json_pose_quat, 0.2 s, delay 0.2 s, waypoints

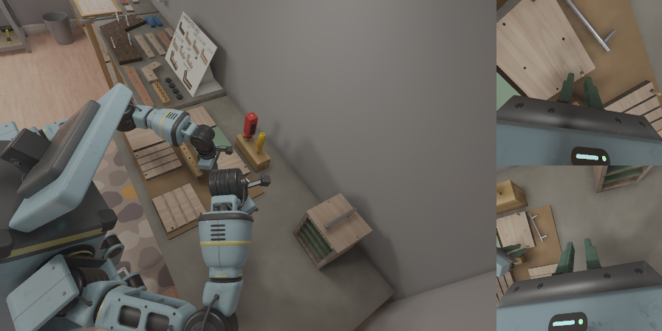R 546 -325 243, 40 -6 -91, -16 -99 0, 20. L 614 -63 61, 13 -18 -98, -82 -57 0, 20. Base. Camera 243 -559 944, 46 40 -79, 75 -65 11
{"right": {"position": [0.546, -0.325, 0.243], "rotation": [0.015, 0.975, -0.078, 0.206], "gripper": 0.020}, "left": {"position": [0.614, -0.063, 0.061], "rotation": [0.050, 0.881, -0.459, 0.099], "gripper": 0.020}, "base": [0.000, 0.000, 0.000]}

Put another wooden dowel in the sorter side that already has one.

{"right": {"position": [0.547, -0.323, 0.242]}, "left": {"position": [0.609, 0.023, 0.082], "rotation": [0.066, 0.866, -0.484, 0.109]}, "base": [0.001, 0.000, 0.000]}
